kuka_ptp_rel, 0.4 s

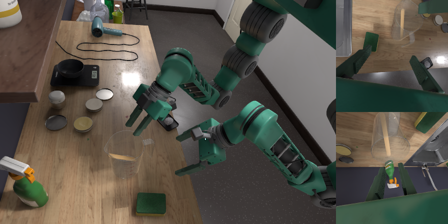R joints -29 10 5 121 137 124 137, 473 21 205, 52 28 -81, -48 88 0, 32. L joints -19 -49 44 134 142 115 -30, 335 116 198, 54 -20 -82, -23 -97 8, 104. Torso joints 549. Base. Camera 529 439 749, -25 -65 -72, -97 19 16

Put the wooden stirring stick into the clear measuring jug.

R: PTP_REL {A1 -0.21, A2 -1.87, A3 4.24, A4 3.82, A5 -7.25, A6 10.69, A7 -7.01}
